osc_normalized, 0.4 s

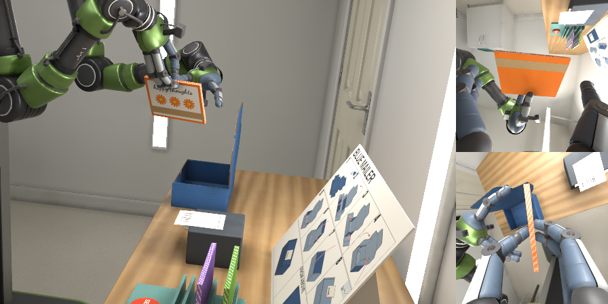R 496 -187 338, 35 30 -89, -25 -88 -40, 3, tips 0 -10 145, 12 9 147, -12 9 146. L 516 -112 287, -24 -91 -34, 97 -26 0, 126, tips 0 87 138, 12 -87 139, -12 -86 139. Base. Camera 722 -1307 503, -7 96 -27, 99 10 9

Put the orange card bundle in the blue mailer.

[0.001, 0.002, 0.002, 0.000, 0.000, 0.000, 1.00, 0.000, 0.000, 0.000, 0.000, 0.000, 0.000, 0.000, 0.000, 0.000, -0.006, -0.014, -0.006, 0.014, -0.006, -0.007, -1.00, 0.000, 0.000, 0.000, 0.000, 0.000, 0.000, 0.000, 0.000, 0.000, 0.000, 0.000, 0.000]
